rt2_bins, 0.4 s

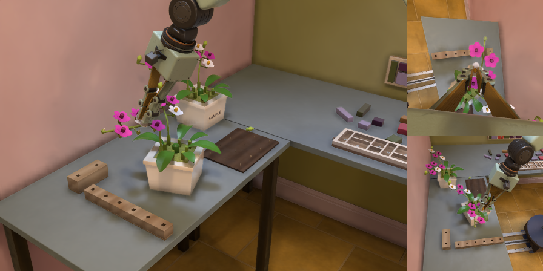R 918 180 307, 39 13 -91, 90 -27 34, 11. Camera 65 1077 921, 51 -71 -49, -81 -59 1

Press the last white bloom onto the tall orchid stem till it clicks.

0 129 129 126 128 129 127 255
